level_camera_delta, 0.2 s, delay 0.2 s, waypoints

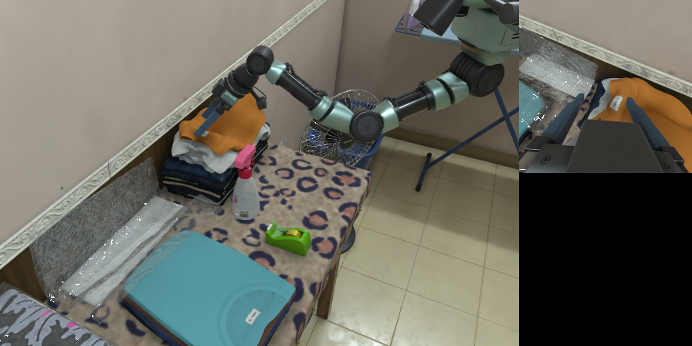R -151 632 1015, -63 77 7, 11 -1 99, 80. Camera 876, 0 62 78, 100 0 0

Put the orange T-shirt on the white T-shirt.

R580460490500500500500
